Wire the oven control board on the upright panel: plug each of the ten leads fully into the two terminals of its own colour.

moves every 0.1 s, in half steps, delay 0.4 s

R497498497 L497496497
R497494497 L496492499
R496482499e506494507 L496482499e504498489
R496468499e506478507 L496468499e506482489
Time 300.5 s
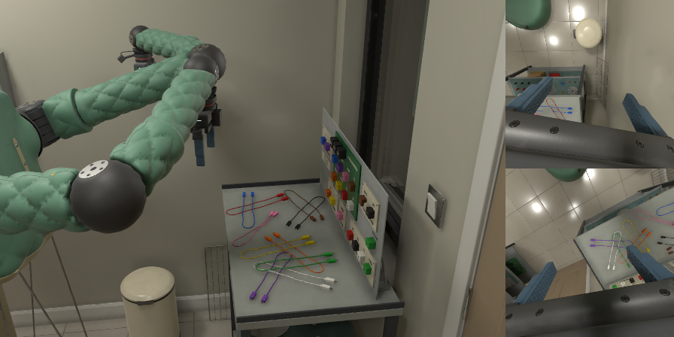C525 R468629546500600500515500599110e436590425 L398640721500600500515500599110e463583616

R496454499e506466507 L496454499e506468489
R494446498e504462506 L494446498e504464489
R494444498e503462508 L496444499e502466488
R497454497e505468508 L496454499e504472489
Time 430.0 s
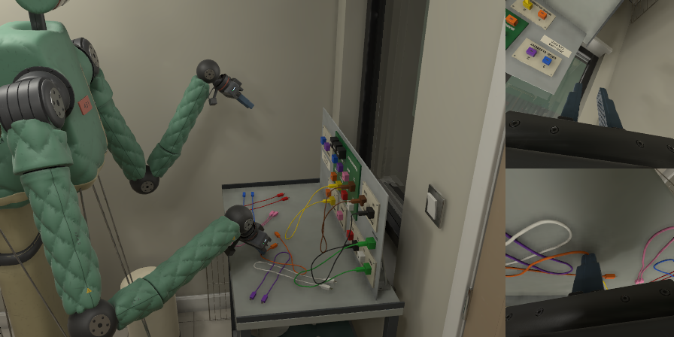C525 R506739592535584541423500564000e397710483 L499652711571569514462520590025e391717690

hold
hold
hold
hold
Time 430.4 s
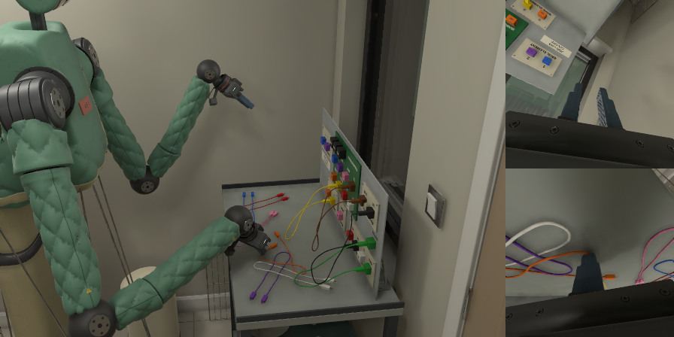C525 R506739593535584541423500564000e397710484 L500652711571569514462520590025e391717690

hold
hold
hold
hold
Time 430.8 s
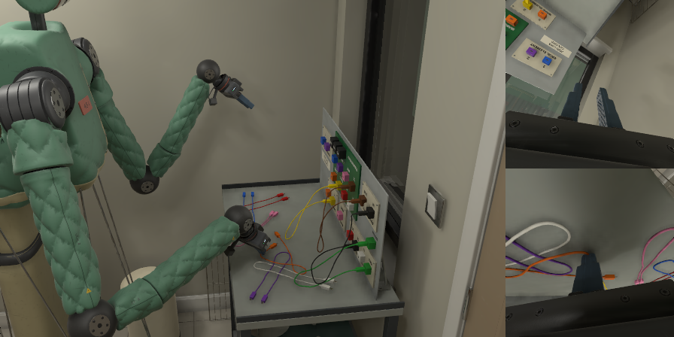C525 R506739593535584541423500564000e397710484 L500652711571569514462520590025e390717690

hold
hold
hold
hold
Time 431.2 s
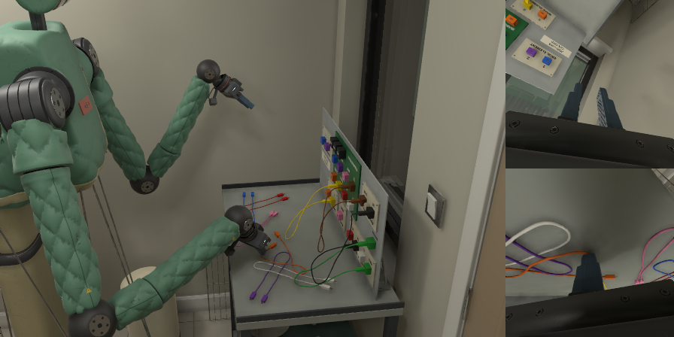C525 R506739593535584541423500564000e397710484 L500652711571569514462520590025e390717690

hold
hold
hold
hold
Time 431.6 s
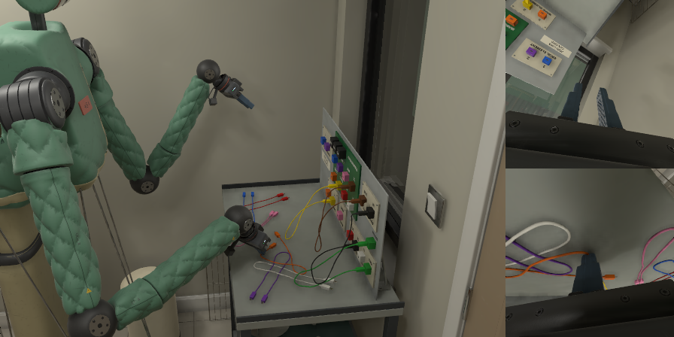C525 R506739593535584541423500564000e397710484 L500652711571569514462520590025e390717690

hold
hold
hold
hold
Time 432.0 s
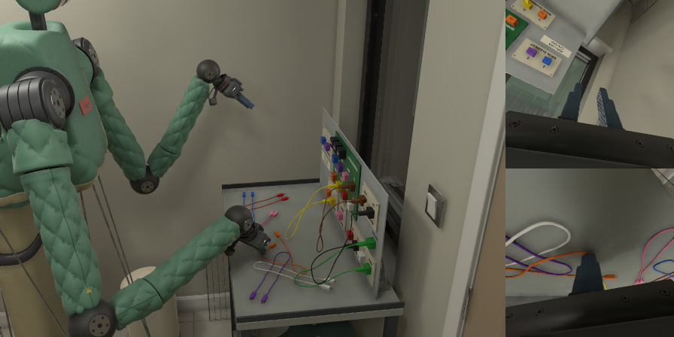C525 R506739593535584541423500564000e397710484 L500652711571569514462520590025e391717690

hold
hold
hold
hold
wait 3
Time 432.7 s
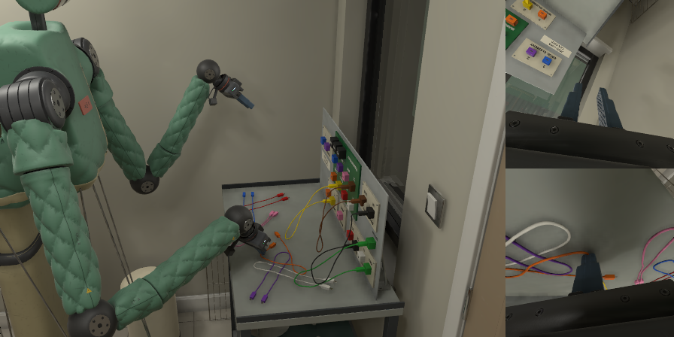C525 R506739593535584541423500564000e397710484 L500652711571569514462520590025e391717690

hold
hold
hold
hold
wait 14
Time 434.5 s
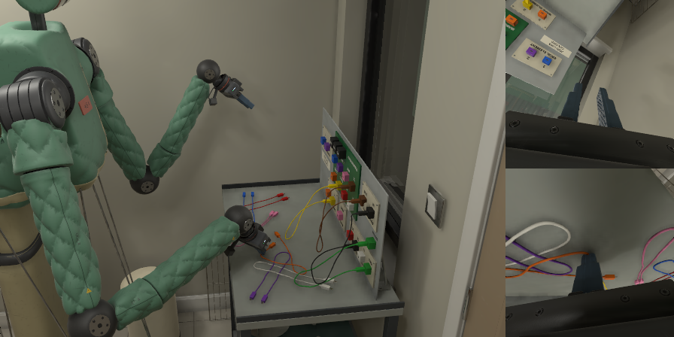C525 R506739593535584541423500564000e397710484 L500652711571569514462520590025e391717690

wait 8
R498498500500500500523
hold
hold
hold
hold
hold
R498492500
R498486500
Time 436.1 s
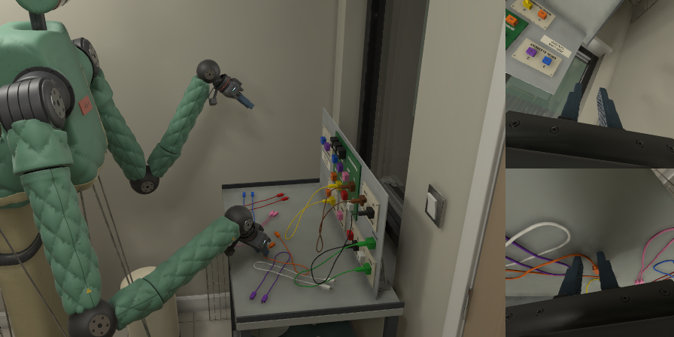C525 R506739593534584541423500564023e397710484 L500652711571569514462520590025e391717690

R502474504
R509462513500504500500
R520458522500506500500
R527470530500508500500
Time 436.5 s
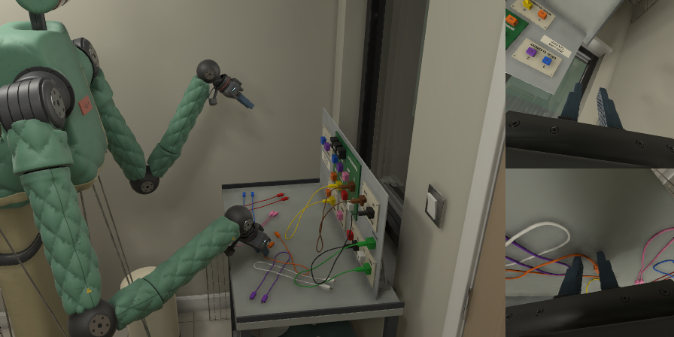C525 R506739593534584541423500564023e397710484 L500652711571569514462520590025e391717690

R527480532500508500500
R518486524500506500500
R509490513
hold
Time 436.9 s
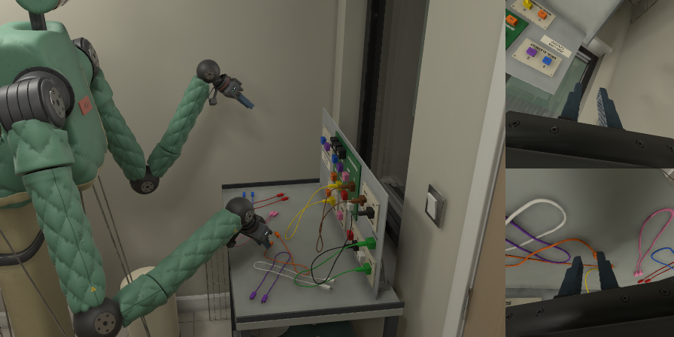C525 R508732595535584541425500566023e400710487 L500652711571569514462520590025e390717690

hold
hold
hold
R498500502500490498500
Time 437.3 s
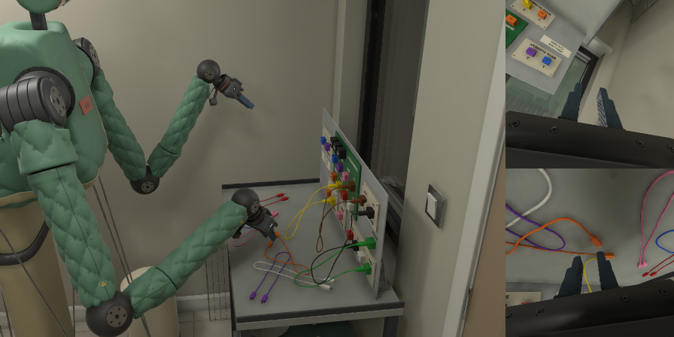C525 R513729601537584539428500569023e405712493 L500652712571569514462520590025e391717690

R497502508500478498500
R497508516500460500500
R494516520500446500500
R499530516502460500500
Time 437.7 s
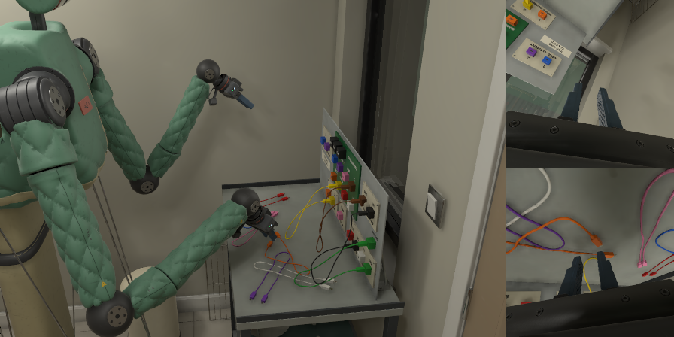C525 R513729601537584539428500569023e405712493 L499652711571569514462520590025e390717690

R499540512502480500500
R497536508
R498522504e499508516
hold
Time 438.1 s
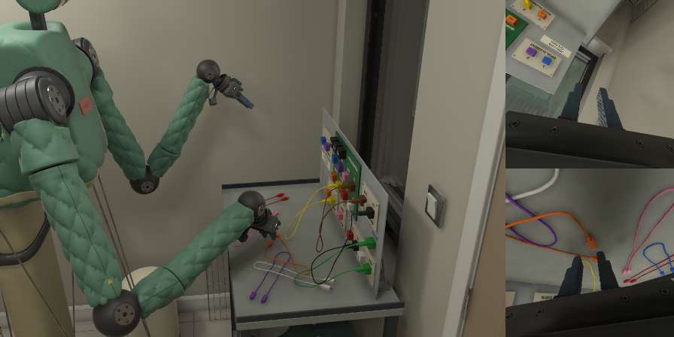C525 R513732604526584547412501547023e412707488 L500652712571569514462520590025e390717690

R498500500
hold
hold
R500496500500500500477
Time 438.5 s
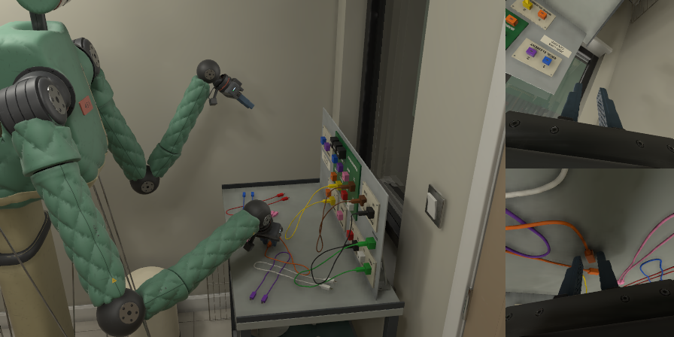C525 R513739606521584550408500539023e413707489 L500652711571569514462520590025e390717690

R498496500
hold
hold
hold
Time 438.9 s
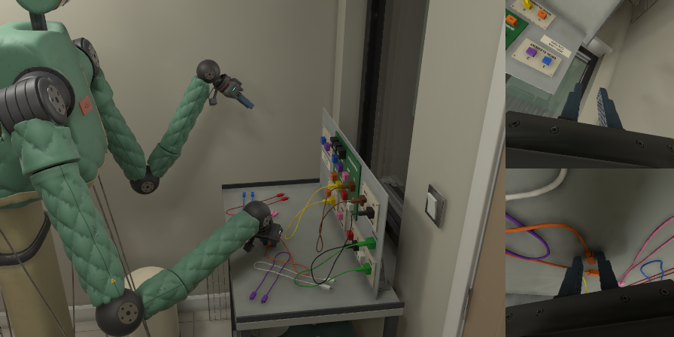C525 R513740606521584550408500539023e412707489 L500652711571569514462520590025e391717690

hold
R498488500
R498474500
R500450500
R502434504500502500500
